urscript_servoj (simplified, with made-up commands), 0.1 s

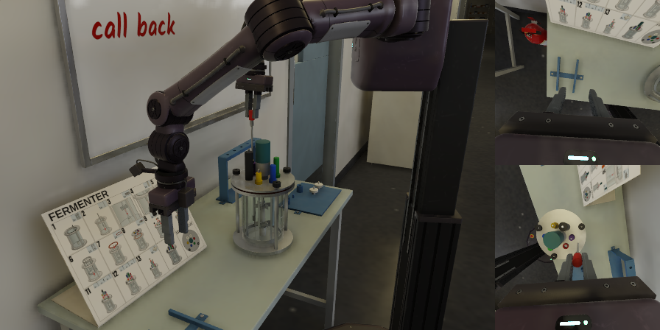R joints 111 38 -116 118 -63 6 -71, 427 -106 411, 7 11 -99, 87 -50 0, 16. L joints 88 43 -124 71 -55 9 -76, 537 349 239, 0 0 -100, -29 -96 0, 44. Torso joints 941. Base. Camera 252 1108 691, 15 -93 -34, -99 -15 -2
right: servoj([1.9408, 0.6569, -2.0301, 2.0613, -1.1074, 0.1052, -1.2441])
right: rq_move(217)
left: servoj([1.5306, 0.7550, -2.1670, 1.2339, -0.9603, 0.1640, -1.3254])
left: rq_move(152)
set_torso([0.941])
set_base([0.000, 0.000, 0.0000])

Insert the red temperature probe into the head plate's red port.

right: servoj([1.9574, 0.6489, -2.0255, 2.1646, -1.0975, 0.0922, -1.2657])
right: rq_move(255)
left: servoj([1.5322, 0.7549, -2.1668, 1.2343, -0.9619, 0.1643, -1.3254])
